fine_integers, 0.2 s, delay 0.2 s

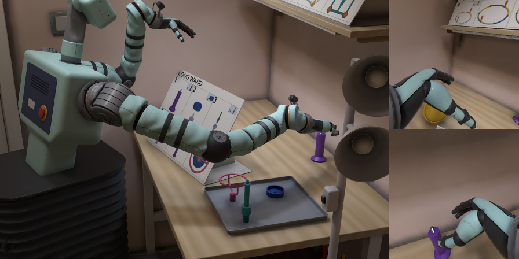R 763 -442 876, 66 47 -58, 58 -82 0, 58, tips 13 4 105, 18 75 106, 3 74 105. L 569 51 1129, 40 -67 -62, -86 -51 0, 81, tips 13 10 103, 18 -89 104, 3 -89 105. Base. Camera -535 -1461 1555, 55 74 -39, 80 -60 0
76331,-44243,87640,-24481,-7766,-12615,5819,1282,371,10481,1774,7451,10578,342,7448,10530,56949,5140,112925,21673,-12397,10534,8060,1277,1029,10333,1780,-8900,10427,345,-8949,10526,0,0,0

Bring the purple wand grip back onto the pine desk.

76844,-43679,87078,-24480,-7766,-12622,5818,1290,353,10478,1772,7466,10577,344,7392,10530,56933,5152,112927,21673,-12397,10535,8060,1269,1025,10334,1784,-8896,10429,340,-8945,10527,0,-2,-4
